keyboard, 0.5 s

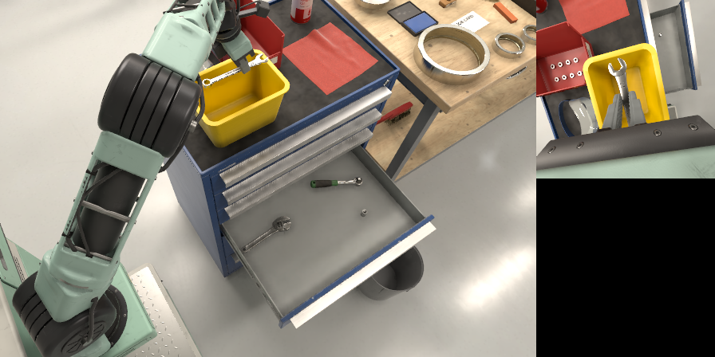R -36 692 682, 25 96 16, 54 0 -84, 13. Camera 1853, 3 88 48, 100 -3 0

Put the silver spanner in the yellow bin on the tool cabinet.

> a4 f92 w1 q1 x13
